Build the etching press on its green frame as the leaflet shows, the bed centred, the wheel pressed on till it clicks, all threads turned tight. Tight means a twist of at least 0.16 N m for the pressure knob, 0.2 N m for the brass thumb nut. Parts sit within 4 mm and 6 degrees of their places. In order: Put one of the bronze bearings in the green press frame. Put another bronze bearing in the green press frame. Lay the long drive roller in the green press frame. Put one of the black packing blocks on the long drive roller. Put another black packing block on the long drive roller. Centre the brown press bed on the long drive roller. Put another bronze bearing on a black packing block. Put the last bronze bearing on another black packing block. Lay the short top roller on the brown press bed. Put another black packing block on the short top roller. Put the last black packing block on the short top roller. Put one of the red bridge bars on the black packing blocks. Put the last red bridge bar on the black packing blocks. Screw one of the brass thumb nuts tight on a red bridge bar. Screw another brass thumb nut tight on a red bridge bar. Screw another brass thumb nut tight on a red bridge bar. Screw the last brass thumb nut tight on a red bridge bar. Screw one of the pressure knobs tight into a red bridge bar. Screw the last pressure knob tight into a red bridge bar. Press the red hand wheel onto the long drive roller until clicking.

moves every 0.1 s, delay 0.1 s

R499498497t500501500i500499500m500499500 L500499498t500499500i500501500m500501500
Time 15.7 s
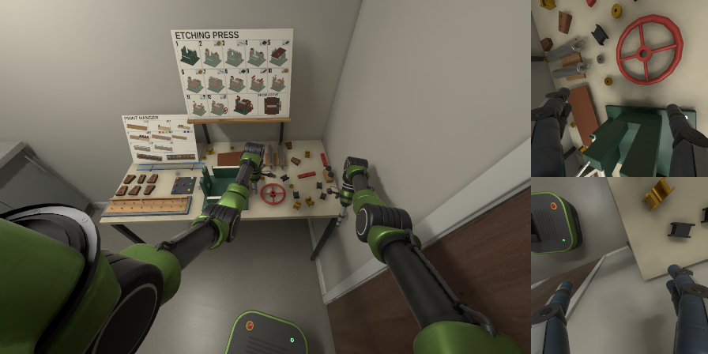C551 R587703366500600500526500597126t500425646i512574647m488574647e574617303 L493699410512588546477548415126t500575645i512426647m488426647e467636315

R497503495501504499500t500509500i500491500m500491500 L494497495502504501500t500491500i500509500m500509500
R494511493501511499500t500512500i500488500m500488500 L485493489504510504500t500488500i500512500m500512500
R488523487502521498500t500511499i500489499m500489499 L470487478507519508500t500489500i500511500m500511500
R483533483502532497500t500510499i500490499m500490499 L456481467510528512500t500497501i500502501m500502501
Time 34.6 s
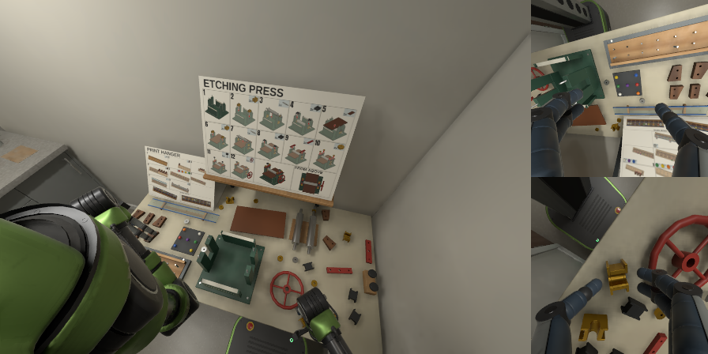C550 R541736263492598516453482586047t500468645i512532646m488532646e573654194 L387672328525597501417521551099t500559645i512443647m488443647e439660267

R500513499t500511498i500491499m500491499
Rt500497501i500501501m500502501
R500502499
hold
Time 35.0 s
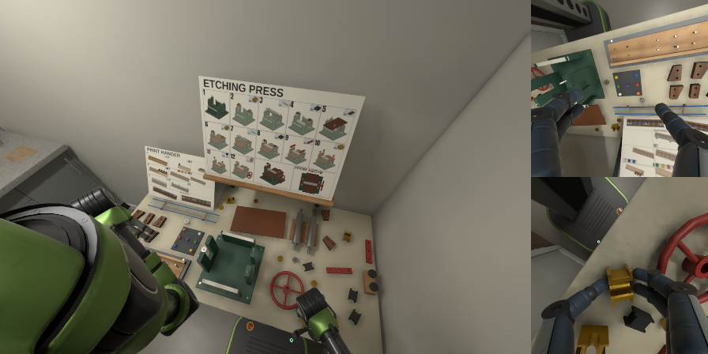C550 R540741263492598515453483587036t500473645i512527646m488527646e572655196 L387672328525597501417521551099t500559645i512443647m488443647e439660267

Ri500502500
Rt500496501
R501501499t500508501i500491500m500491500
R501502499t500511500i500488500m500487500
Rt500508500i500492500m500491500
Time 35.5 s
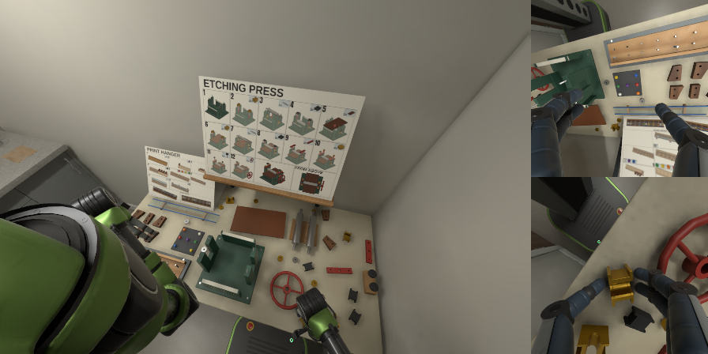C550 R541740263492599515453483587034t500474646i512525647m488526647e572655196 L387672328525597501417521551099t500559645i512443647m488443647e439660267

Rt500506498i500495499m500495499
Rt500513495i500490496m500490496
Rt500520491i500484494m500485494
Rt500520491i500484494m500484494
Rt500520491i500483494m500484494
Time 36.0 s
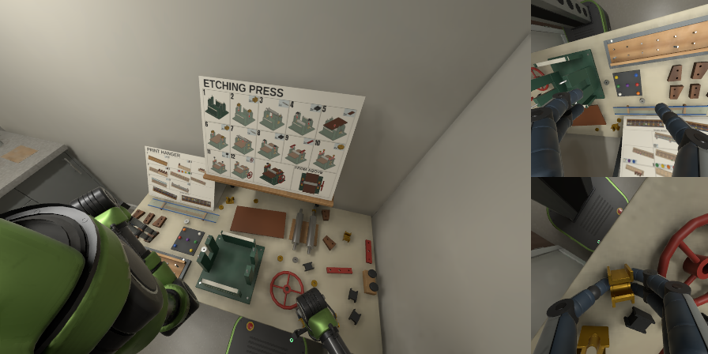C550 R540741263492598515453483587024t500480645i512521646m488521646e572655196 L387672328525597501417521551099t500559645i512443647m488443647e439660267

R499495499t500520492
R498487499501501501500
R490480500503506502500
R479479502507513505500
R463478504508522508500
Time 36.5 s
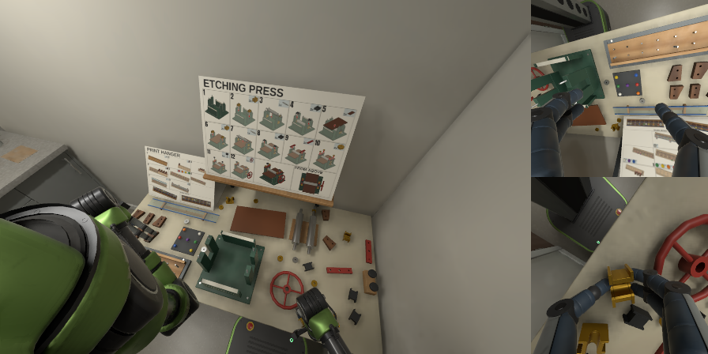C550 R539738263491598516455481587023t500480644i512521646m488521646e573655195 L387672328525597501417521551099t500559645i512443647m488443647e439660267

R447475508508531510500
R435469513503537511500
R429462518498539509500
R428456520493539507500
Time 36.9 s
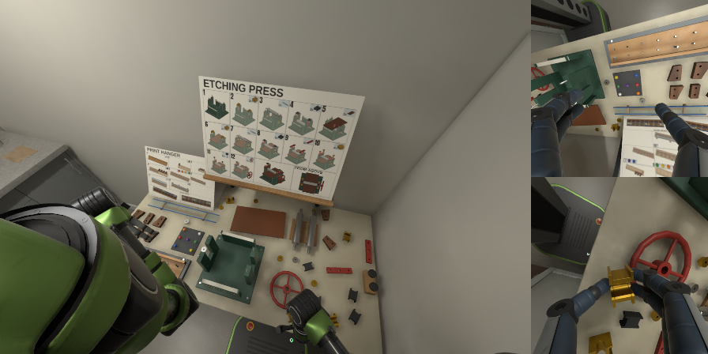C550 R525730266489595528484471594023t500480644i512521646m488521646e577655199 L387672328525597501417521551099t500559645i512443647m488443647e439660267

R427453521490539505500
R427453522490540505500
R427454524491541504500
R428457527492542504500
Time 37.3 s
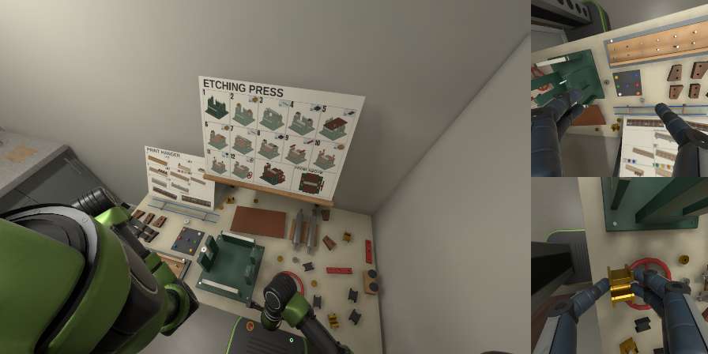C550 R501716273495597524529479593023t500480644i512521646m488521646e569660214 L387672328525597501417521551099t500559645i512443647m488443647e439660266

R429459532493543503500
R432463540493544502500
R435466547494545501500
R440471555494545500500
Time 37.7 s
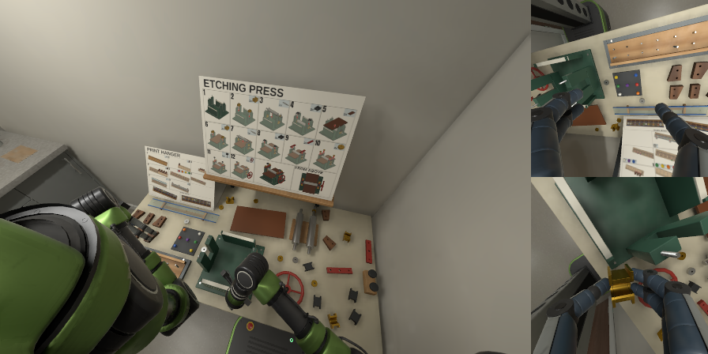C550 R478703284502599516570487571023t500480644i512521646m488521646e553661230 L387672328525597501417521551099t500559645i512443647m488443647e439660267

R444475561495545499500
R447479565496546498500
R447484566497546497500
R446490559498544496500
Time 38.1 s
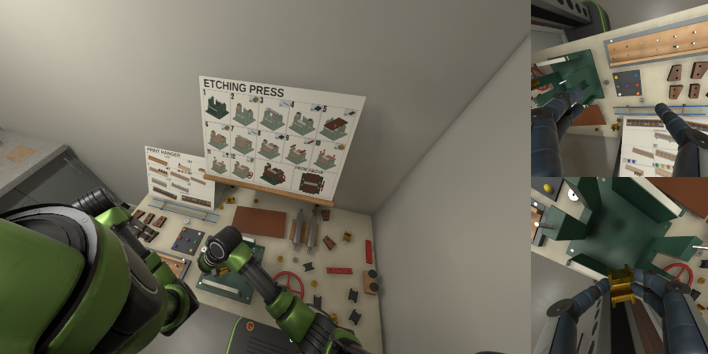C550 R459695302510599506595489528023t500480644i512521646m488521646e534655247 L387672328525597501417521551099t500559645i512443647m488443647e440660266

R447497548499539496500
R456504533500531496500
R471509519501520497500
R485510508501511499500
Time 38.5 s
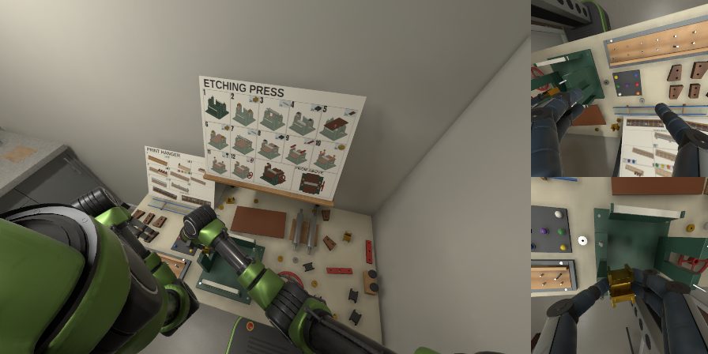C550 R442694319516599496597484484023t500480644i512521646m488521646e516643262 L387672328525597501417521551099t500559645i512443647m488443647e440660266

hold
R500502500501502500500
hold
hold
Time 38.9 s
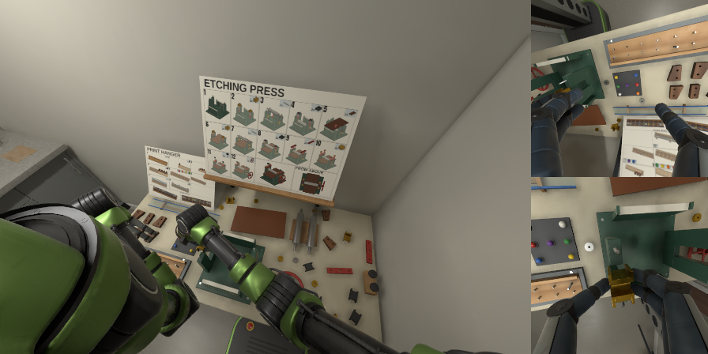C550 R438696322517598495595483474023t500480644i512521646m488521646e512640264 L387672328525597501417521551099t500559645i512443647m488443647e440660266

hold
hold
R501499498
Rt500519493m500483494
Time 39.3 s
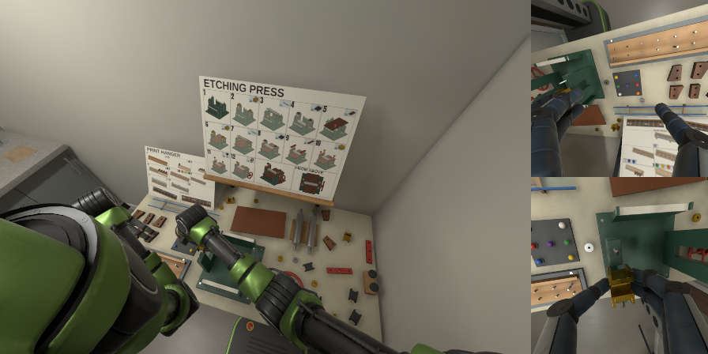C550 R438696322517598495595482474023t500480644i512521646m488521646e512639264 L387672328525597501417521551099t500559645i512443647m488443647e440660266

hold
hold
hold
hold
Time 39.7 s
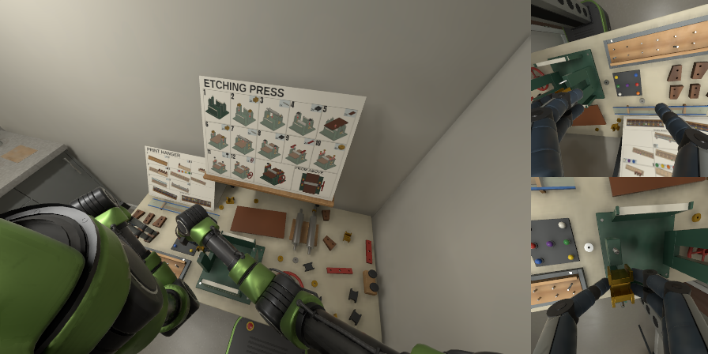C550 R438696322517598495595482474023t500480645i512521646m488521646e512640264 L387672328525597501417521551099t500559645i512443647m488443647e440660266

hold
hold
R501498498
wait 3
R502502499502500501500
R502507499503500502500
R503510499503500502500
R502510499
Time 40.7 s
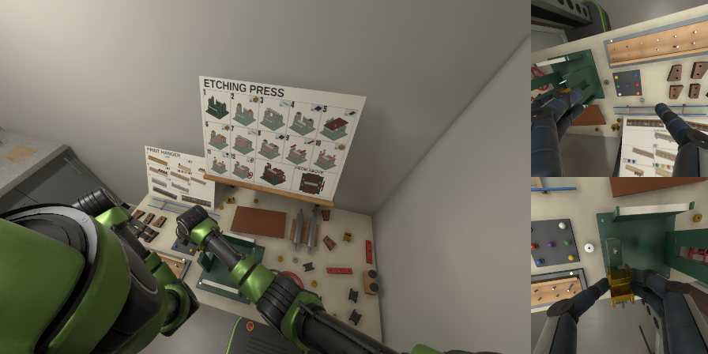C550 R439697322516599497595483474023t500480645i512521646m488521646e513640263 L387672328525597501417521551099t500559645i512443647m488443647e440660266

R501507499
hold
hold
hold
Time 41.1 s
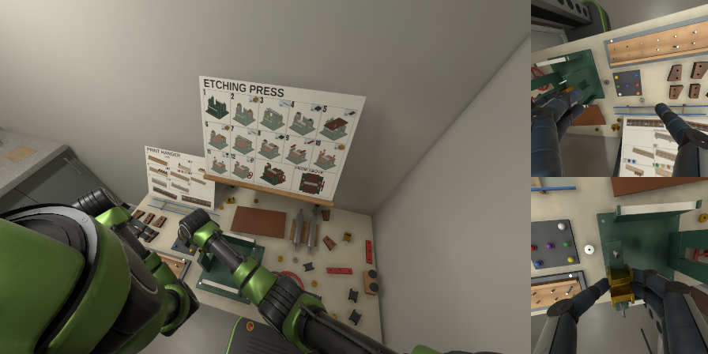C550 R439700322515599498595485473023t500480645i512521646m488521646e514641263 L387672328525597501417521551099t500559645i512443647m488443647e440660266

hold
R501510498
R501522498
R502537498
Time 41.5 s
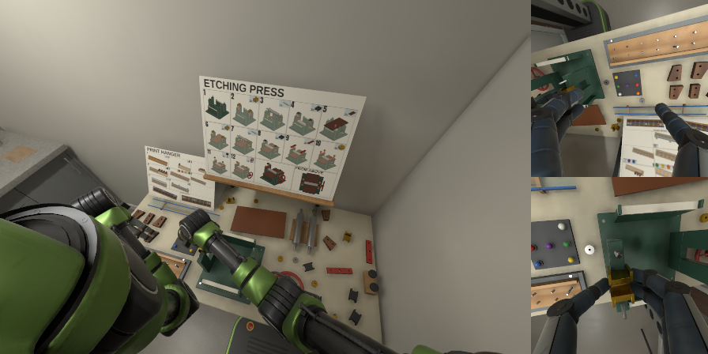C550 R439702322515599498595485473023t500480645i512521646m488521646e514641263 L387672328525597501417521551099t500559645i512443647m488443647e440660266

R501545499
R501547499
R501545499
R501535499
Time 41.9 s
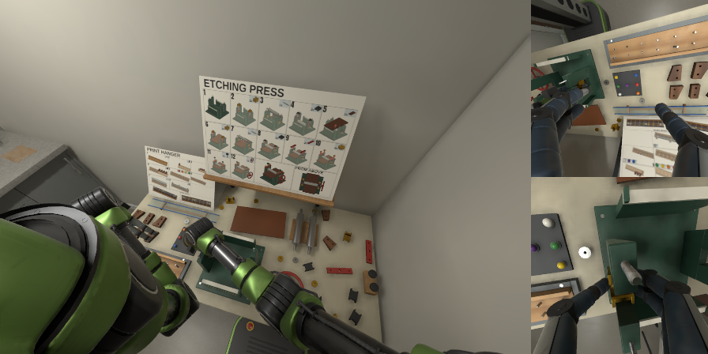C550 R439717322516599498595484473023t500480645i512520646m488521646e512640264 L387672328525597501417521551099t500559645i512443647m488443647e440660266

R501525498
R501512499
hold
R501500499
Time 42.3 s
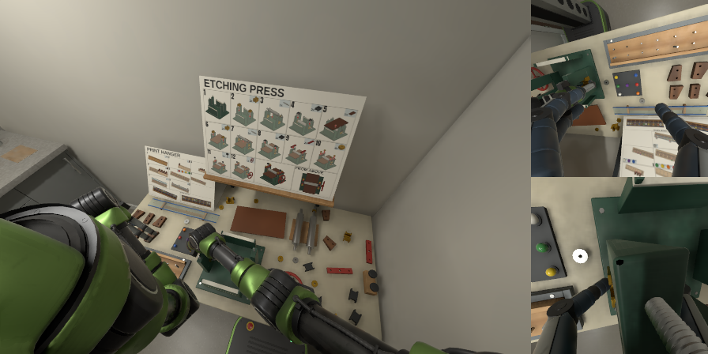C550 R439725322515599498595485473023t500480645i512520646m488520646e509636266 L387672328525597501417521551099t500559645i512443647m488443647e440660266

hold
hold
hold
Rt500510497i500491497m500491497
R501497498501501500500t500499500i500499500m500499500
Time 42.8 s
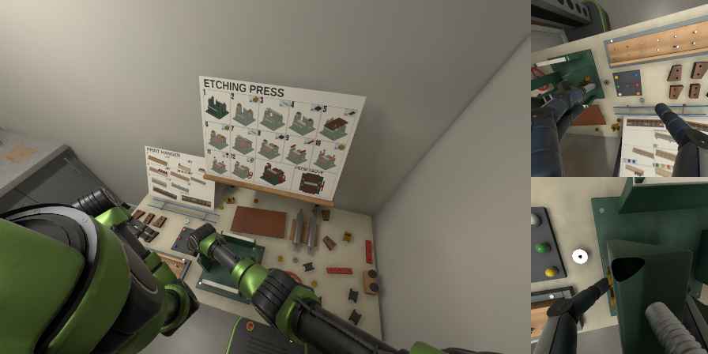C550 R439725322515599498595485473023t500480645i512520646m488520646e509636266 L387672328525597501417521551099t500559645i512443647m488443647e440660266

R501487498t500499500i500501500m500501500
R501473498t500498500i500503500m500503500
R501453499500499500500t500497500i500504500m500504500
R501440498t500493500i500508500m500508500
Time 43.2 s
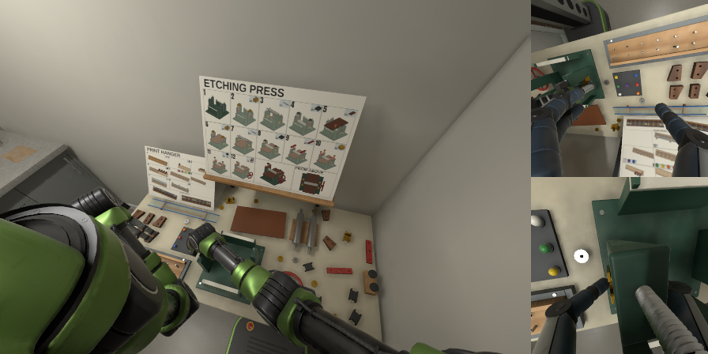C550 R439722322515599499595485472027t500478645i512522647m488522647e511638265 L387672328525597501417521551099t500559645i512443647m488443647e440660266

R504439498t500493500
R507445496m500504500
R520456491499499500500t500497500
R534464486500497500500
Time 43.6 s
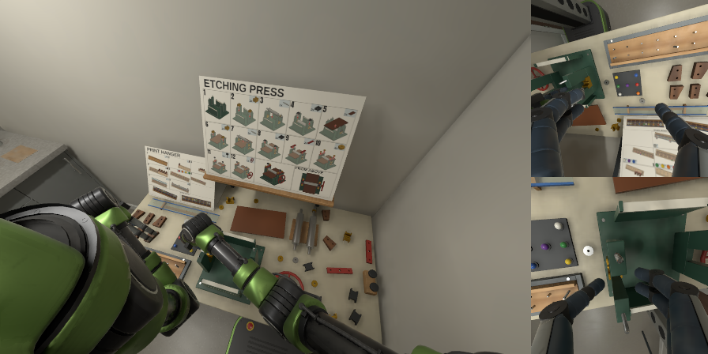C550 R439704322515599499595486474042t500470645i512529647m488529647e514642262 L387672328525597501417521551099t500559645i512443647m488443647e440660266

R553474481500496500500
R568480477500495500500
R579487475499495500500
R583492474499495500500
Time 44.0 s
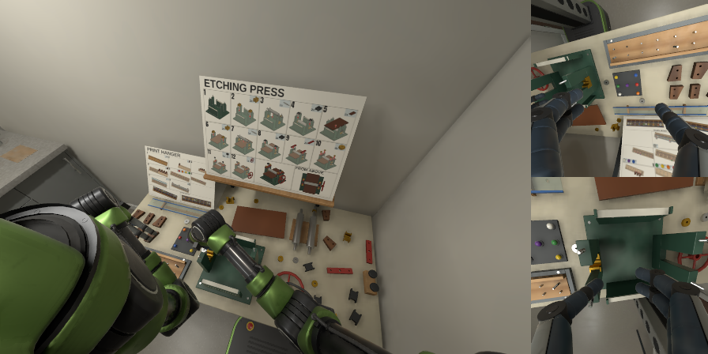C550 R453693317514599500596486477044t500469645i512530647m488529647e526650255 L387672328525597501417521551099t500559645i512443647m488443647e440660266

R584498474499495500500
R583503473499495499500
R582511470499495499500
R579518468499494499500
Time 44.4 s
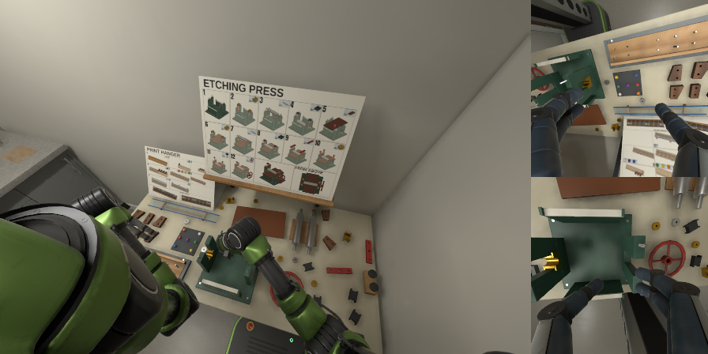C550 R479692309513599500598487482044t500469645i512530647m488529647e543658243 L387672328525597501417521551099t500559645i512443647m488443647e440660266

R575527464499494499500
R570534461499493498500
R564541459499494498500
R559546458499494497500
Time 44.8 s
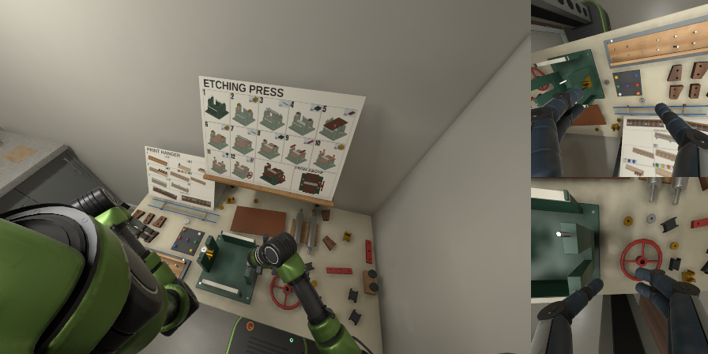C550 R504699299513599500599487489044t500469645i512530647m488529647e558661225 L387672328525597501417521551099t500559645i512443647m488443647e439660266

R555548459499494498500
R550546461500494498500
R540538468500495498500
R529528476500496498500
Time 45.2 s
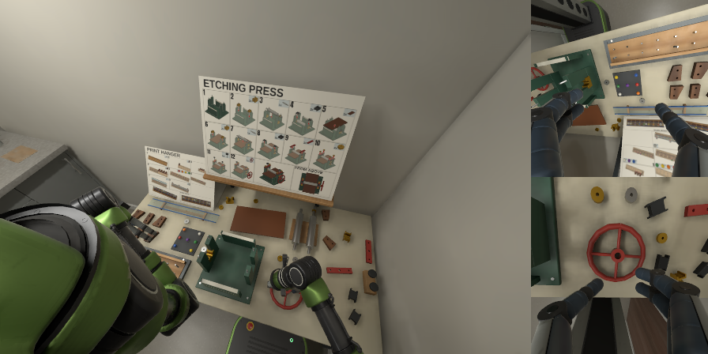C550 R522714286515599500599485496044t500469645i512530647m488529647e567659206 L387672328525597501417521551099t500559645i512443647m488443647e439660267

R517517486
hold
hold
R501500499
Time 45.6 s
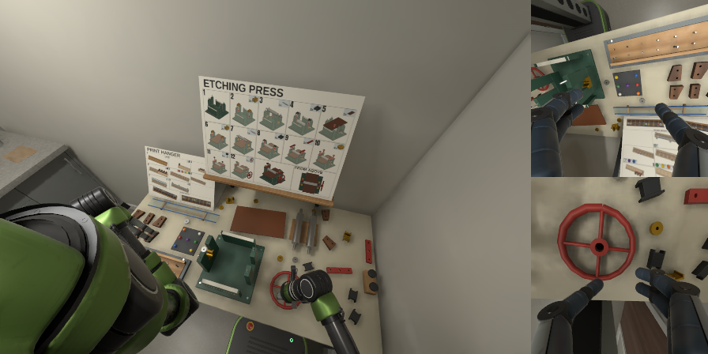C550 R530722280517599501599483500044t500469645i512530647m488529647e568656199 L387672328525597501417521551099t500559645i512443647m488443647e439660267

hold
hold
B500496500
B499486500
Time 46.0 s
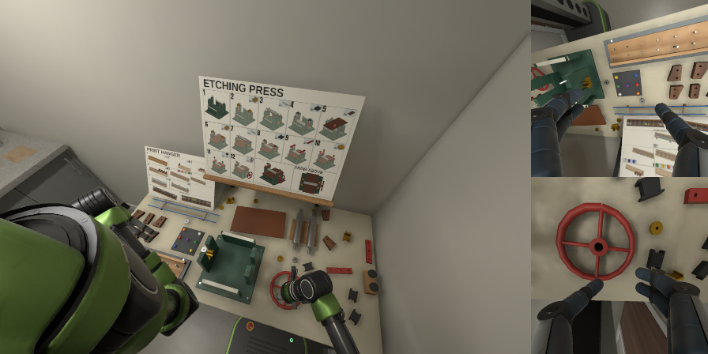C550 R530722280517599501599483500044t500469645i512530647m488529647e568656199 L387672328525597501417521551099t500559645i512443647m488443647e439660267

B499477500
B499478500
B499488500
hold
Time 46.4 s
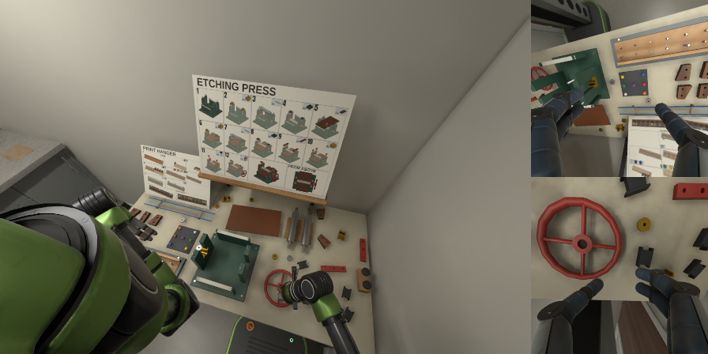C550 R530722280517599501599483500044t500469645i512530647m488529647e566656199 L387671328525597502417521551099t500559645i512443647m488443647e438660267

hold
hold
hold
hold
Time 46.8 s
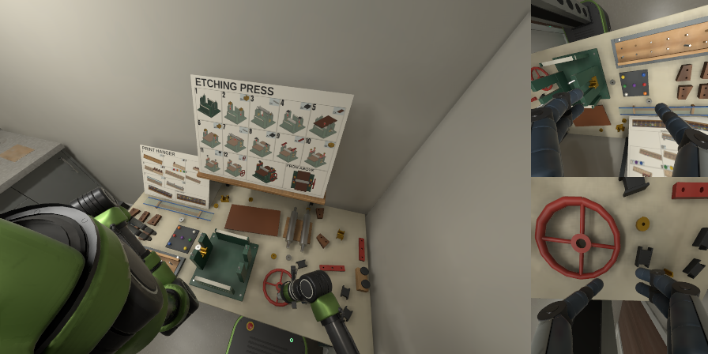C550 R530722280517598501598483500044t500469645i512530647m488529647e569657199 L387672328526597501417521551099t500559645i512443647m488443647e440660266

hold
hold
hold
hold
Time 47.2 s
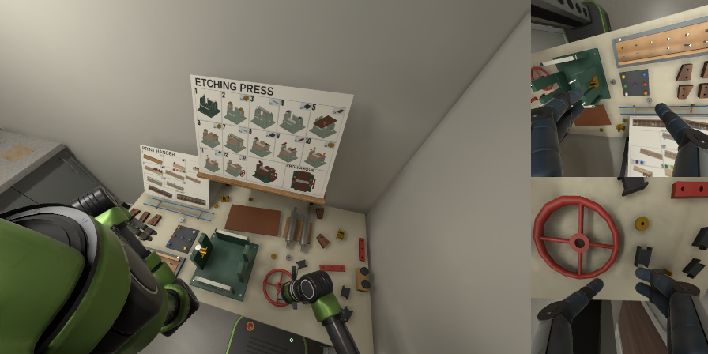C550 R530722280517599501599483500044t500469645i512530647m488529647e567656199 L387672328525597501417521551099t500559645i512443647m488443647e439660267

hold
hold
hold
R513501493500499500500
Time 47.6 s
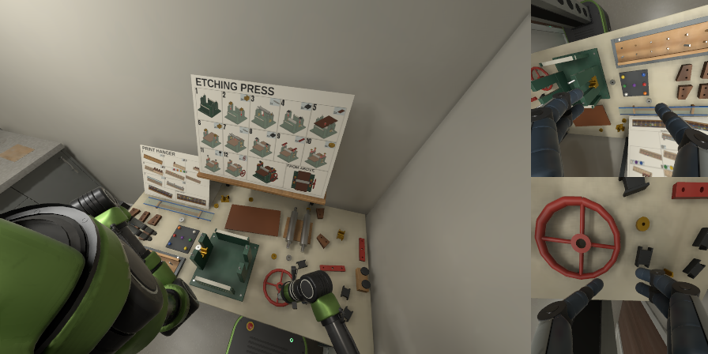C550 R530722280517599501599483500044t500469645i512530647m488529647e568656199 L387672328525597501417521551099t500559645i512443647m488443647e440660266

R528502486500498500500
R549504477500496500500
R562505470500495500500
R566507468500495499500
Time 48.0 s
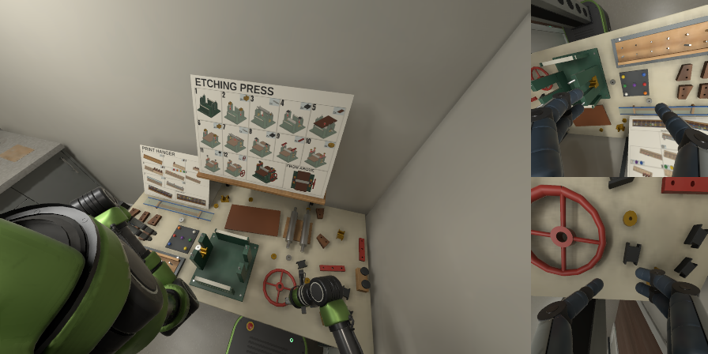C550 R539723276517599501599483502044t500469645i512530647m488529647e566655193 L387672328525597501417521551099t500559645i512443647m488443647e439660266

R561509469500495499500
R545513476
R529515484
R515512492499499499500
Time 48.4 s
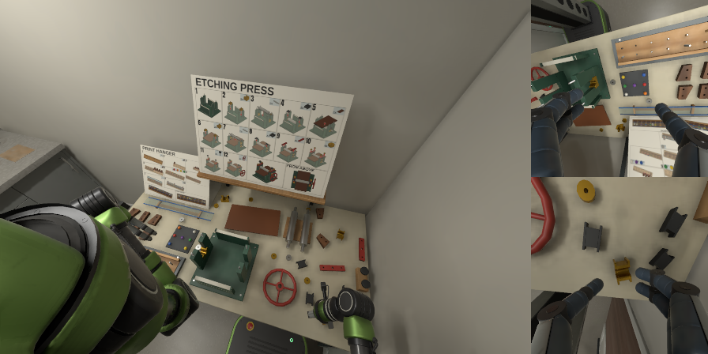C550 R558726267517599502598483507044t500469645i512530647m488529647e550651185 L387672328525597502417521551099t500559645i512443647m488443647e439660267

hold
hold
R502501499
hold
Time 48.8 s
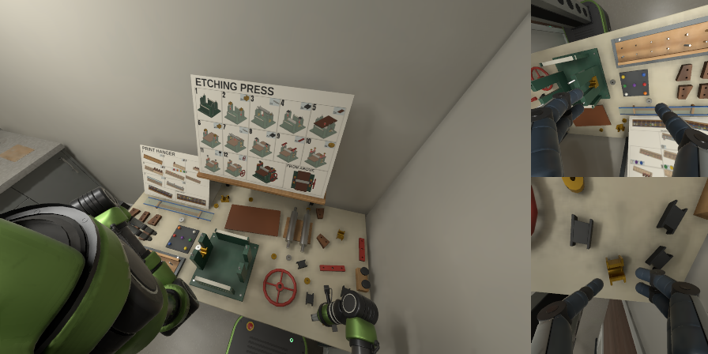C550 R560728266517599501598483508044t500469645i512530647m488529647e547651185 L387672328525597501417521551099t500559645i512443647m488443647e439660267

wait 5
R501500499
hold
hold
hold
R501508500500498500500
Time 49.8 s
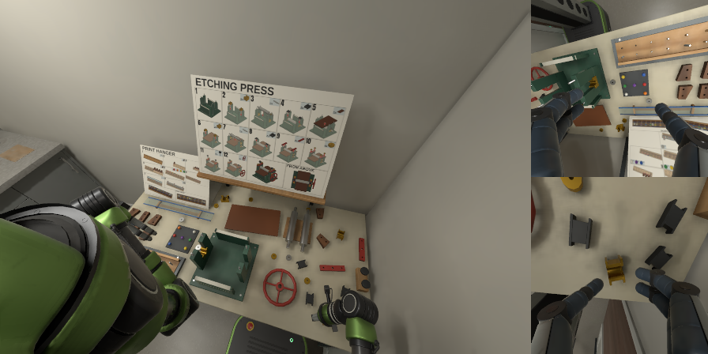C550 R561728266517598501598483508044t500469645i512530647m488529647e547651185 L387672328525597501417521551099t500559645i512443647m488443647e439660267

R501517500500496500500
R501525500
R500528500500497500500
R500526500
